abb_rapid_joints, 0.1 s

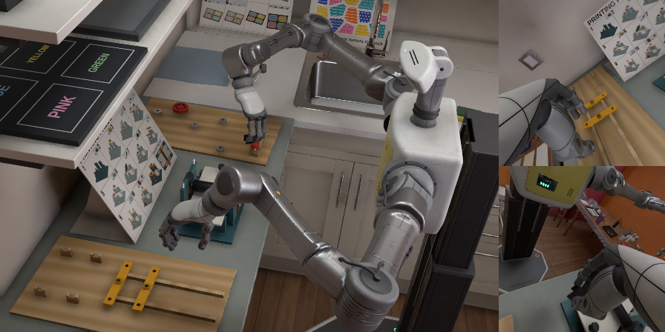R joints 85 61 -63 112 133 -77 -59, 511 -111 173, 0 0 -100, -61 80 0, 16, tips 16 34 134, 25 66 135, 6 65 135, -11 64 131. L joints 37 94 -21 127 76 -72 50, 567 422 212, 0 0 -100, -100 -1 0, 47, tips 13 -19 134, 25 -82 135, 6 -83 135, -12 -83 131. Torso joints 728. Base. Camera 282 1447 1235, 12 -79 -60, -98 -19 6
T_ROB_R: MoveAbsJ [85.1,60.7,-63.1,111.5,132.9,-76.9,-59.1], vmax, fine, tool0;
T_ROB_R: g_MoveTo 15.6;
T_ROB_R: Set_thumb [15.9,34.1,133.8];
T_ROB_R: Set_index [24.7,66.5,134.9];
T_ROB_R: Set_middle [6.3,65.4,135.0];
T_ROB_R: Set_ring [-11.4,64.2,131.2];
T_ROB_L: MoveAbsJ [36.6,93.6,-21.1,126.7,75.5,-71.8,49.5], vmax, fine, tool0;
T_ROB_L: g_MoveTo 46.6;
T_ROB_L: Set_thumb [13.5,-19.5,134.0];
T_ROB_L: Set_index [25.3,-82.0,135.3];
T_ROB_L: Set_middle [6.3,-82.7,135.2];
T_ROB_L: Set_ring [-11.6,-83.1,131.2];
Set_torso [727.7];
Set_base [0.0,0.0,0.0];

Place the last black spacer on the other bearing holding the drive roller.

T_ROB_R: MoveAbsJ [87.5,50.3,-62.7,104.0,134.5,-86.1,-69.1], vmax, fine, tool0;
T_ROB_R: g_MoveTo 0.7;
T_ROB_R: Set_thumb [16.9,61.1,123.8];
T_ROB_R: Set_index [22.5,52.0,129.3];
T_ROB_R: Set_middle [6.5,56.9,131.2];
T_ROB_R: Set_ring [-11.2,60.5,130.2];
T_ROB_L: MoveAbsJ [36.4,93.7,-21.0,126.8,75.5,-71.5,49.6], vmax, fine, tool0;
T_ROB_L: g_MoveTo 46.5;
T_ROB_L: Set_thumb [13.3,-19.6,134.0];
T_ROB_L: Set_index [25.3,-81.8,135.3];
T_ROB_L: Set_middle [6.3,-83.2,135.2];
T_ROB_L: Set_ring [-11.6,-83.1,131.3];
Set_torso [728.8];
Set_base [0.1,0.0,0.0];
